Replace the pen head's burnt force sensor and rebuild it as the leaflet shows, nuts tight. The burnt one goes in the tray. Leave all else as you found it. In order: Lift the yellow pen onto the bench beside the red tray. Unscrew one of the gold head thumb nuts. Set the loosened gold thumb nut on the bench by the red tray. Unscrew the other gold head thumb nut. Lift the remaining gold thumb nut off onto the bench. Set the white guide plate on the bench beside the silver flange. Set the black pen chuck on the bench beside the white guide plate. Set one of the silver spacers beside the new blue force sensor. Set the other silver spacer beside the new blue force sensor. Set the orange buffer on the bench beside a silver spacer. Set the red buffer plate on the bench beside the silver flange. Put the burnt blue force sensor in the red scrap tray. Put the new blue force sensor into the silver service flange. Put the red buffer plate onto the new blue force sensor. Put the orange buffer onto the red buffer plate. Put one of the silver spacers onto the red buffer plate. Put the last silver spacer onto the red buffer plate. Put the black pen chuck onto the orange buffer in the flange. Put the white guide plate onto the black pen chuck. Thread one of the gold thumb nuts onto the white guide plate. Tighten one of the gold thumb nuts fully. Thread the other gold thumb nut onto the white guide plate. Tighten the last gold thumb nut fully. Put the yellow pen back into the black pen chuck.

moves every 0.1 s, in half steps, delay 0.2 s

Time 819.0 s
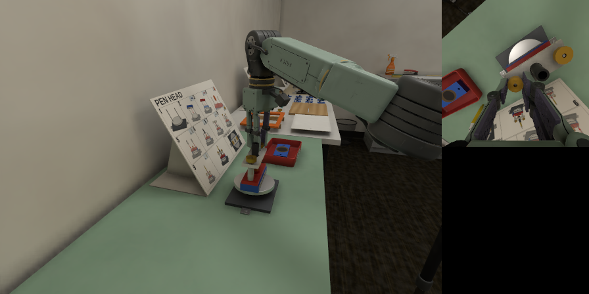C523 R522564409500600500420500440025e565527333

hold
R500500500500490500500
R500500500500450500500
R500500500500406500500
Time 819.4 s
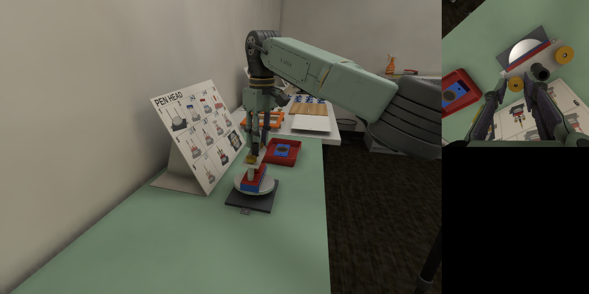C523 R522564409500600500422500437031e565526333

R498500499500384500500
R499500502500382500500
R499500502502380501500e511468498
R498498499502382501500
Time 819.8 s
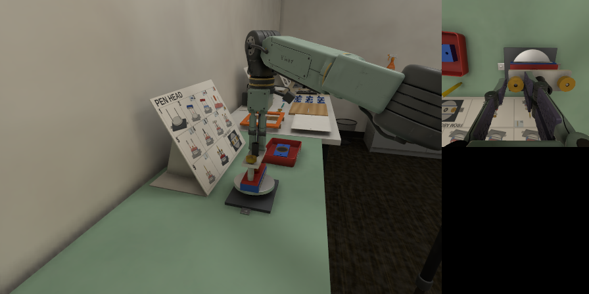C523 R522564409500600499489499401031e567522333

R500500497500380500500
R498500499501378498500
R500500500502382501500
R500500500502382501500e506490499
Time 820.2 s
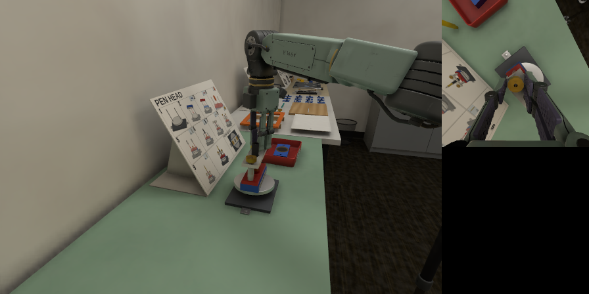C523 R522564409500600500563500422031e569516333

R500498500500380500500
R498500499501378498500e497504500
R500500500500380500500e498504499
R500502500500382500500e497510498
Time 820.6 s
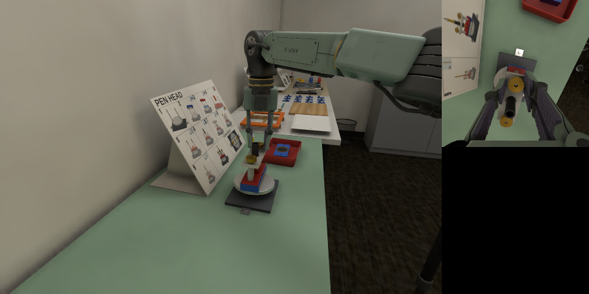C523 R522564409500600500599500512031e570513333

R501500498500382500500e500500500
R501500498500382500500e500500500
R501498498500382500500e500500500
R502500501500380500500e502496501
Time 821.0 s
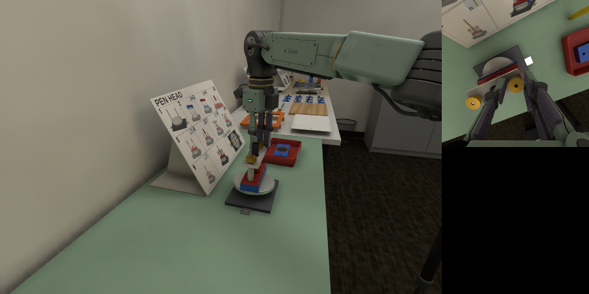C523 R522564408500600500553500585031e570513333

R500500500500380500500e500500500
R502500501500382500500e502494501
R500500500500380500500e498504499
R500500500500388500469
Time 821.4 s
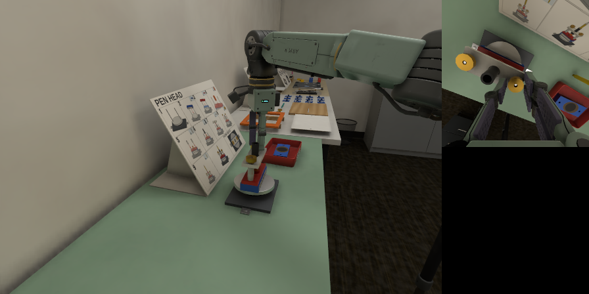C523 R522564408500600500478500598031e570513333

R500500500500430500500
R500498500500474500500
R500500500
hold
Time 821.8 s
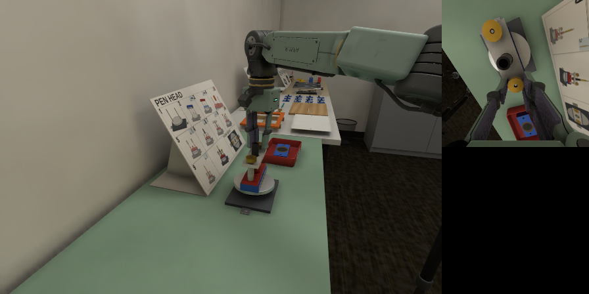C523 R522564408500600500423500564026e571512333

hold
R500500500500508500500
R500500500500550500500e491520498
R500500500500596500500
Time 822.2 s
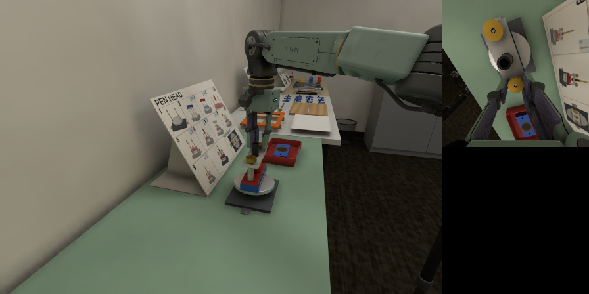C523 R522564408500600500425500566025e571512333

R500500500500616500500
R500500500500620500500
R500500500500620500500
R500500500500618500500
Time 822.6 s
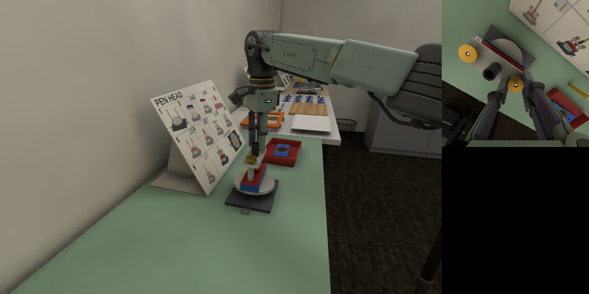C523 R522564408500600500494500600025e568519332

R500500500500622500500e493518502
R500500500500622500500e499502502
R500500500500620500500
R500500500500618500500e500500500
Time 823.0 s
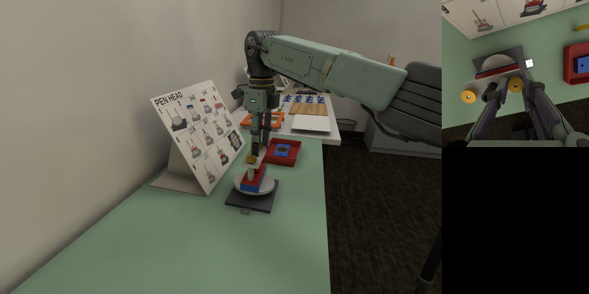C523 R522564409500600500574500567025e567522332

R500500500500618500500e503494500
R500500500500622500500
R500500500500622500500e500498500
R500500500500620500500e500492503
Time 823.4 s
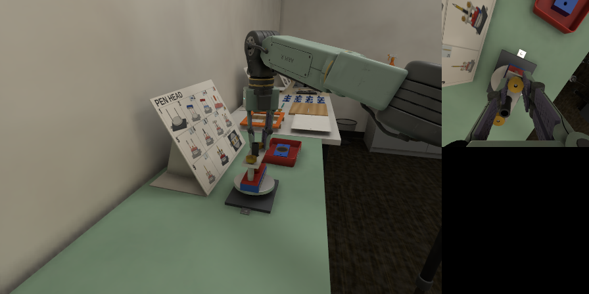C523 R522564409500600500599500484025e567523333

R500500500500618500500
R500500500500620500500e500498500
R500500500500620500500
R500500500500620500500e497508500
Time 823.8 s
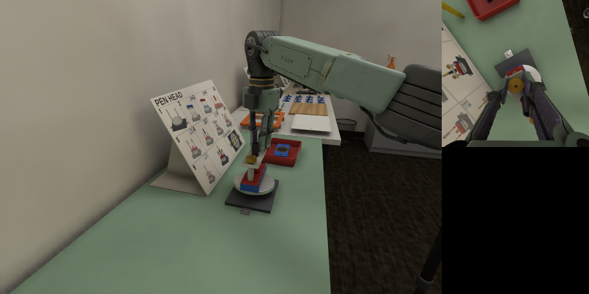C523 R522564409500600500550500413025e567522332

R500500500500618500500e504494498
R500500500500620500500e503492500
R500500500500620500500
R500500500500612500500
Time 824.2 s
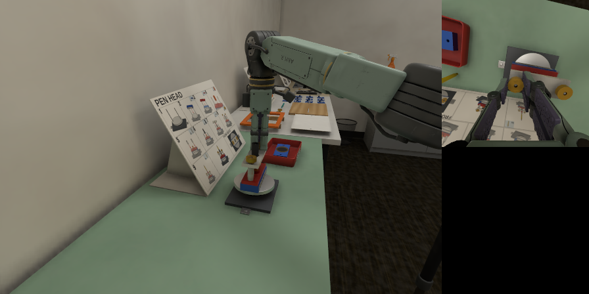C523 R522564409500600500463500407025e567522332

R499500502500572500500
hold
hold
hold
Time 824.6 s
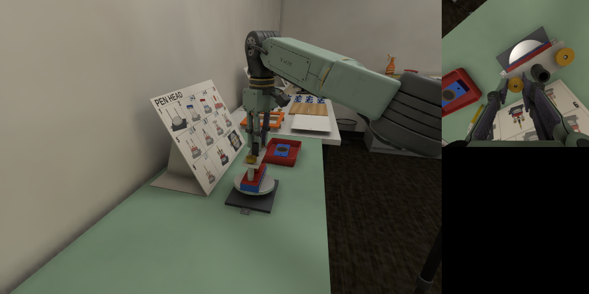C523 R522564408500600500421500439025e566525333

R499500502502500501510
R499500502502500501506
hold
R500498500
R500498500500472500500
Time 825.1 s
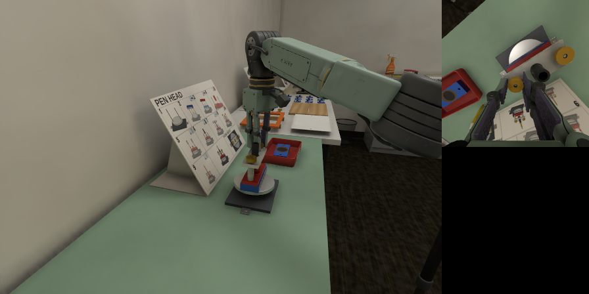C523 R522564409500600500420500440031e566526332

R500500500500426500500
R500500500500392500500
R500500500500382500500
R500500500500380500500
